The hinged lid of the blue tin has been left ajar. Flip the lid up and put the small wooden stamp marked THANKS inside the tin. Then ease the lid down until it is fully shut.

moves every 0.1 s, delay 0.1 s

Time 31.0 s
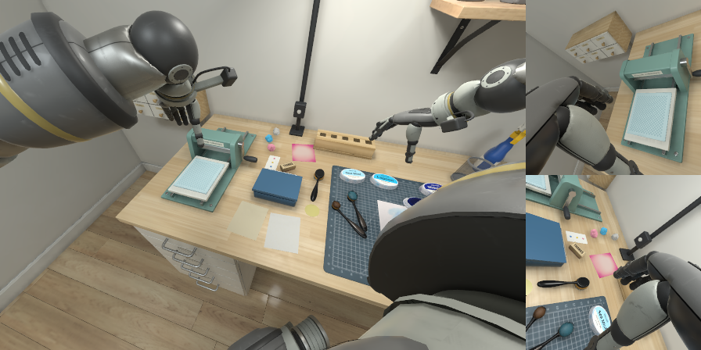C546 R578571347500600500453500588081t513490603i518589604m503590605r489590602l476588586e606474273 L463558345500600500547500412081t513510603i518411604m503410605r489410602l476412586e410530278

hold
R495508502505501502500t500503501i500499500m500499500r500498500l500499501 L505505500502503500500t500497501i500501501m500501500r500502500l500501501
R487520506512502506500t500510503i500495502m500497501r500496500l500497502 L512514500506507501500t500491502i500505501m500503500r500504500l500503502
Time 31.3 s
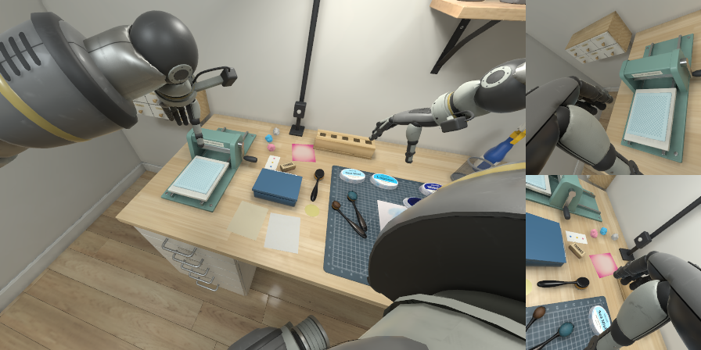C546 R578571347500600501453499588081t513490603i518589604m503590605r489590602l476588586e606474273 L463558345500600500547500412081t513510603i518411604m503410605r489410602l476412586e410530278

R480531510518503509500t500503501i500497501m500497500r500497500l500498501 L520523500509511501500t500497501i500503501r500503500l500502501
R476538513522503511500t500506501i500494501r500495500l500497502 L526528501512514501500t500493502i500504501m500503500r500505500l500504502
